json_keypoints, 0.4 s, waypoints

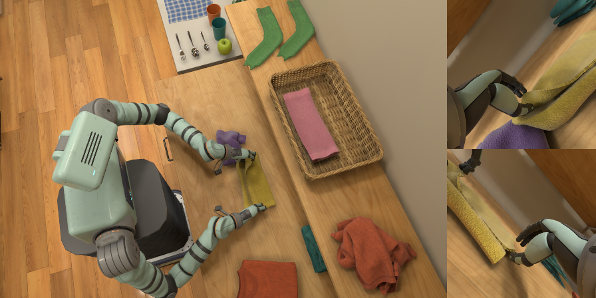R 525 -177 829, 52 7 -85, 84 11 53, 25, tips 13 21 104, 18 58 105, 3 58 105. L 551 37 844, 34 -5 -94, -93 14 -35, 25, tips 13 -21 104, 18 -58 105, 3 -58 105. Base. Camera 358 -400 2130, 8 37 -93, 96 -29 -4
{"right": {"points": [462.7, -184.8, 931.3, 506.6, -179.1, 817.6, 544.3, -174.0, 841.2], "thumb": [12.8, 20.5, 104.2], "index": [17.9, 58.1, 104.9], "middle": [3.4, 57.6, 105.0]}, "left": {"points": [510.2, 43.5, 956.2, 530.7, 40.1, 835.9, 572.1, 34.0, 851.5], "thumb": [12.7, -20.7, 104.5], "index": [17.5, -58.1, 105.3], "middle": [3.3, -57.9, 105.0]}, "base": [0.0, 0.0, 0.000]}

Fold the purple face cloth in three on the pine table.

{"right": {"points": [462.1, -184.7, 933.1, 507.1, -178.8, 820.0, 542.5, -174.1, 842.2], "thumb": [12.8, 22.6, 104.2], "index": [17.9, 56.9, 104.9], "middle": [3.4, 55.7, 105.0]}, "left": {"points": [511.0, 42.9, 958.3, 528.4, 40.7, 837.1, 573.8, 33.9, 853.5], "thumb": [12.7, -17.7, 104.5], "index": [17.5, -61.0, 105.4], "middle": [3.3, -60.8, 105.0]}}
